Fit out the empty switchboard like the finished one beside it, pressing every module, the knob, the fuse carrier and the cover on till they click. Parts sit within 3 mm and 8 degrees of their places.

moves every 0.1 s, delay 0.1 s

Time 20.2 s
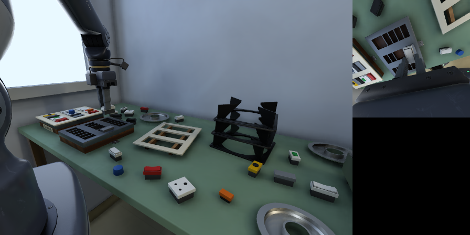C519 R436544399501600499579499439021e440433332

R451519521501495501500
R467520514500496501500
R483519508500497500500
R494512503
hold
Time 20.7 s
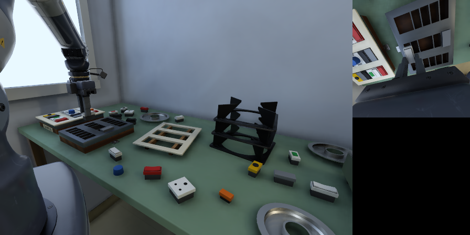C519 R415553409501600499584499445021e430442343

hold
hold
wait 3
R501500500
hold
hold
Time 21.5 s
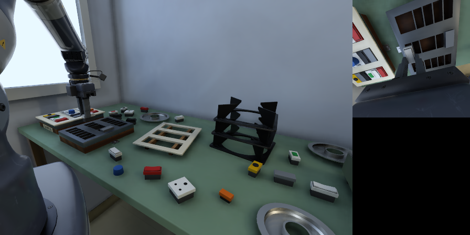C519 R414555409501600499584499446021e429443344

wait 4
R500502499
R500506499
R500508500
R500508500
R500508499
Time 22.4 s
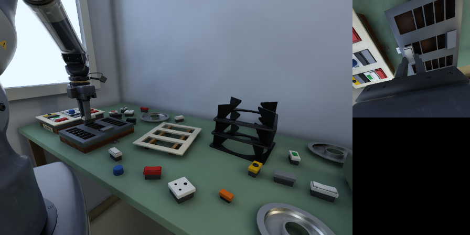C519 R414557409501600499584499446021e429444345

R501510499
R501512499
R501514499
R501518499
R501520499
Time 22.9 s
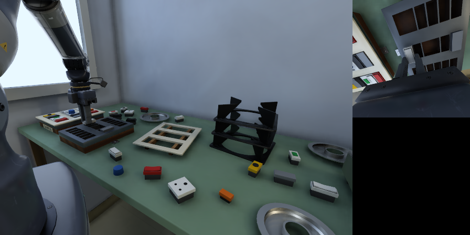C519 R414561409501600500584499446021e429446347

R501520499
hold
hold
R501507499
R501500499
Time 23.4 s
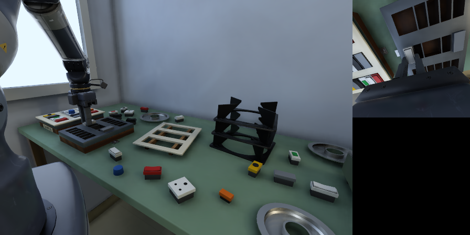C519 R414563409501600500584499446021e428447348

R501498499
hold
hold
R501498499500500501510
hold
R501499499500500500500
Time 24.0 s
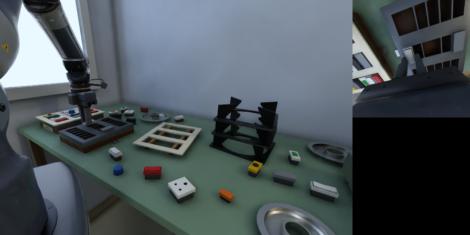C519 R414563409500600500584500446027e429446348

hold
hold
hold
R501490499500501500509
R505479497
R519471491501501500500
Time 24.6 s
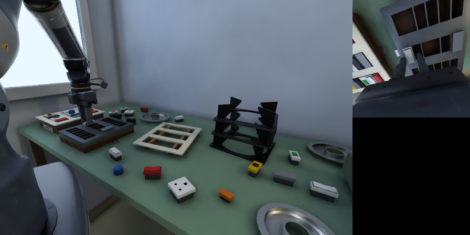C519 R414561409500600499584500445036e429446347

R534470484501501499500
R547472479501502499500
R554479476501502499500
R557484474501502499500
R558487474501502498500
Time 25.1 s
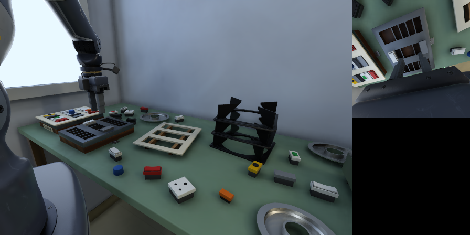C519 R434547401501600501582500443040e439434334

R559490474502502498500
R559492474502502499500
R559494473501502499500
R559495473501502498500
R558496474501502498500
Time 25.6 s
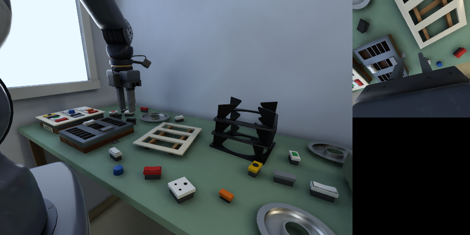C519 R465541387502600504580501440040e451427321

R559497474501502498500
R559498474501502498500
R560499474501502498500
R558500474501502498500
R559502474501502498500
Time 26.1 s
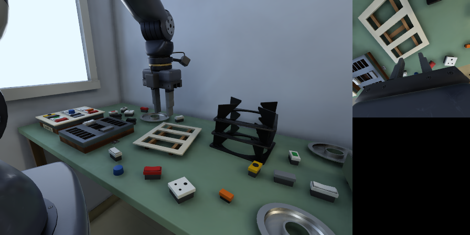C519 R497540373505600507577500437040e461426313

R560503474501502498500
R560504474501503498500
R559506474501503498500
R559508475501502498500
R558512475501502498500
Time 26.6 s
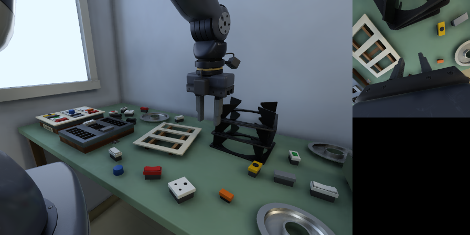C519 R529542358507599508575500433040e474429311

R556517476501502498500
R547526480501502498500
R534534486
R518533493
R506527497
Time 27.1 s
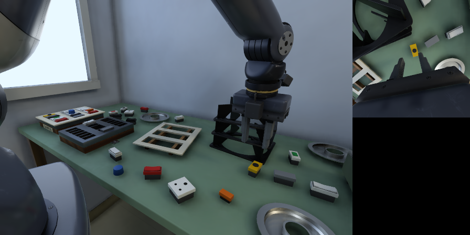C519 R555554347510599510572500431040e493439311

R500514499
R499504500
hold
hold
hold
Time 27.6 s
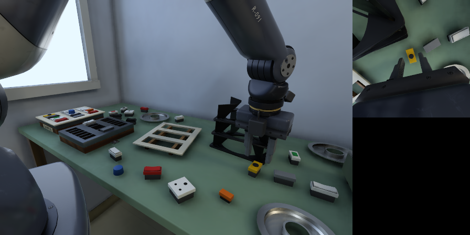C519 R557561346510599510572499431040e497443313

hold
hold
R499499500
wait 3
R499504499
R498509499
R499511499
R499510499
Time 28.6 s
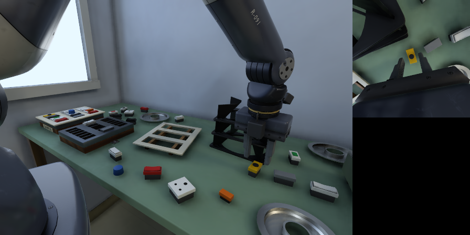C519 R556563346510599510572499431040e498444314

R500510499
R499510499
hold
R499501500
hold
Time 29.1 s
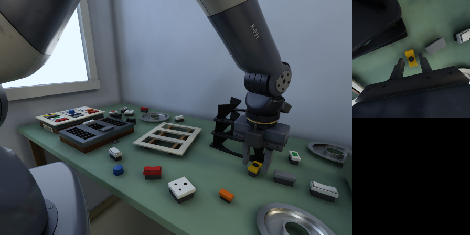C519 R556568346510599510572499431040e500446315

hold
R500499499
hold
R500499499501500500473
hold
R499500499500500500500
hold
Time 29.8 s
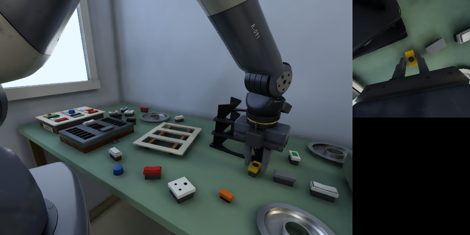C519 R556568346510599511572500431027e500446315

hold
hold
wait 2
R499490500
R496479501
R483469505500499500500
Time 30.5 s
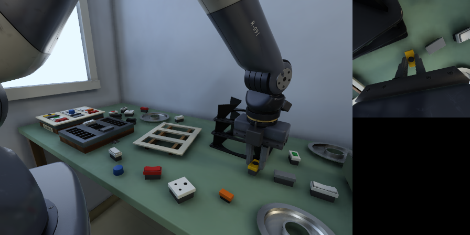C519 R556566347510599510572500431021e500445315

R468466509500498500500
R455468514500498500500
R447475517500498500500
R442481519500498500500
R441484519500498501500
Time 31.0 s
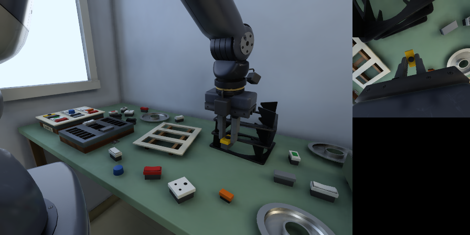C519 R535550354511599510575499433022e482433312

R441487519500498501500
R441489519500498501500
R441491519501498501500
R440493519501498501500
R440494519500498501500
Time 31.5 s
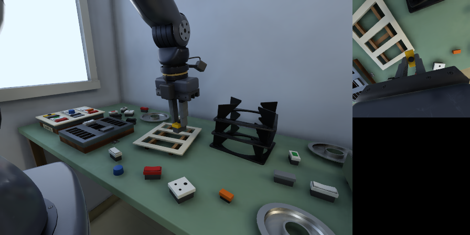C519 R503544364510599511577499436021e463426310

R439495519500498501500
R440496519500498501500
R441497520500498501500
R440498521500498501500
R440500520501498501500
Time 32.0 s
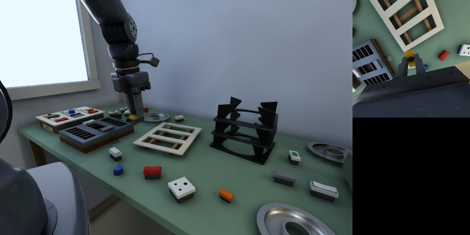C519 R470542375510599511579499439021e451424310

R440501520501498501500
R440502520500498501500
R440503520500498501500
R441505520500498501500
R440507521500498501500
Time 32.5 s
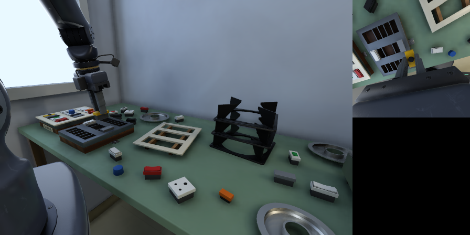C519 R438543386509599511581499442021e441426317

R442510520500498501500
R446514518500498501500
R452518516500498501500
R466520512
R481518507501499500500
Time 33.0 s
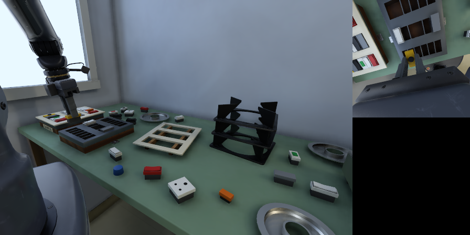C519 R409550395509599511583499445021e427433329

R493511503
hold
hold
hold
hold
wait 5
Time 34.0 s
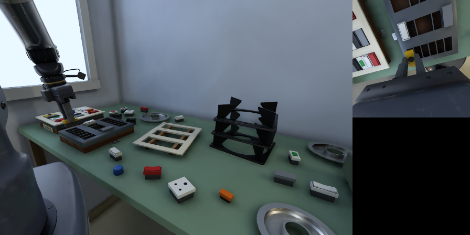C519 R406554397509599512584499445021e424436333

R501499499
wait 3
R501503500
R501507500
R501508500
R500508499500500501500
R500509499
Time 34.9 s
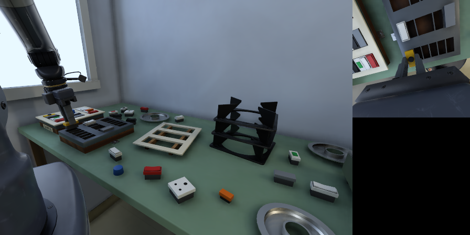C519 R406557397509599512584499445021e423437335

R501510499
R501512499
R502514499
R502516499
R502519499
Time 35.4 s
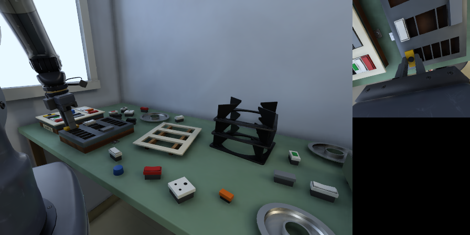C519 R406562397508599513584501445021e423439337

R502516499
hold
hold
R502507499
R502500499
R502498499
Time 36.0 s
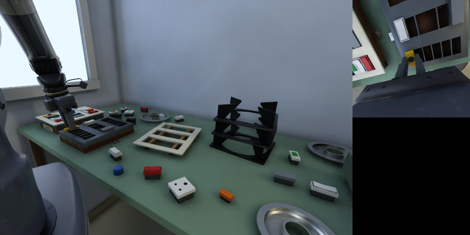C519 R406563397508599513584501445021e422440338

hold
hold
R502498499499500499510
hold
hold
R500499500
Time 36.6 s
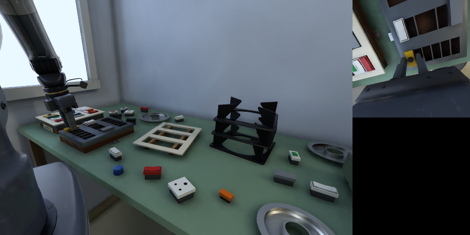C519 R406562397508599512584500445031e422440338

hold
hold
hold
R501489499500501500509
R505478497500502501500
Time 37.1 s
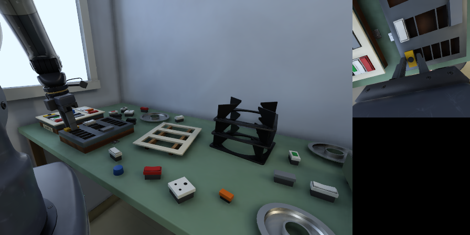C519 R406562397509599512583499445031e422440338

R518468492500507501500
R534463486499511501500
R547467481499513501500
R554475478499514500500
R558481476499514500500
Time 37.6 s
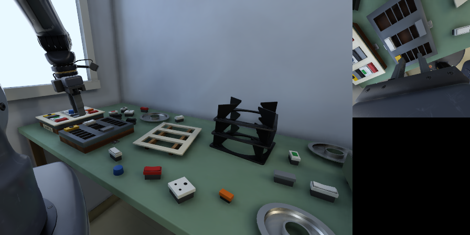C519 R423545390508599509573500431039e432430325

R560485475499514501500
R561488475499514501500
R561490475499515500500
R562492475498515500500
R563494475499514501500
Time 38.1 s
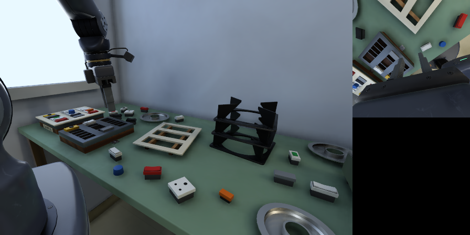C519 R455537377509599505551500414040e444424311

R562495475499514501500
R562496474499514500500
R562498475499515500500
R562499476499515500500
R564501475499514501500
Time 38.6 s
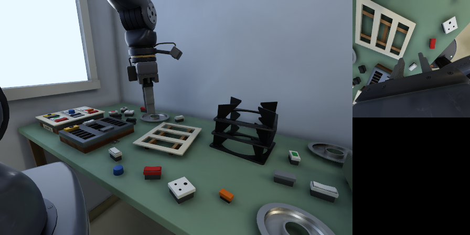C519 R488535364507600502527500404040e453423305

R563502475500514501500
R563503475500515500500
R562503476499514500500
R562505476499514501500
R563507475500515501500
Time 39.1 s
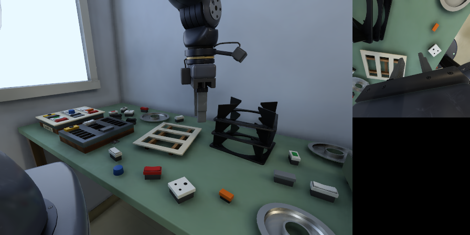C519 R522536351504600500500500400040e466425306

R561508476500514500500
R562509476500514500500
R561512476500514501500
R562515476500515501500
R561518476500515500500
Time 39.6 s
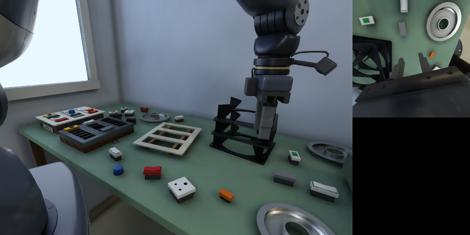C519 R555542338501600499473500404040e488435308

R557521478500514500500
R552527480500513501500
R544532483501512500500
R529532489501510500500
R514526495500507500500
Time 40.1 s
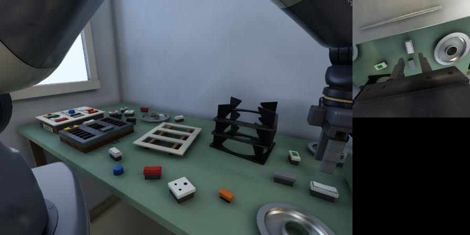C519 R583556327499600500450500413040e511453306

R505515498500504499500
hold
hold
hold
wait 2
R498499500
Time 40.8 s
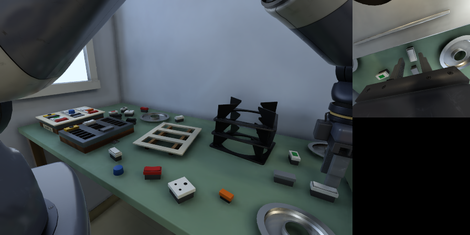C519 R585562326500600500446500416040e515459306

hold
hold
hold
R498502499
R498506499
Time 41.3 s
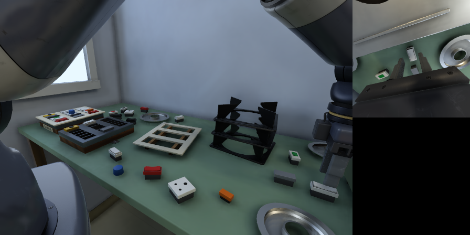C519 R585562326500600500446500416040e515458306

R498508500
R499508500
R499507499
R499507499
R499508499
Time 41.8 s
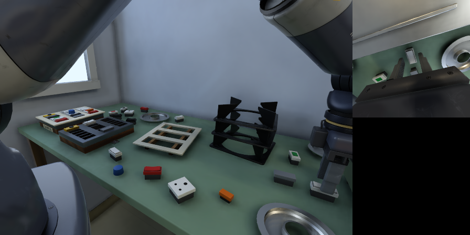C519 R584566326500600500446500416040e516460307

R499507500
R499504500
hold
R499499499
hold
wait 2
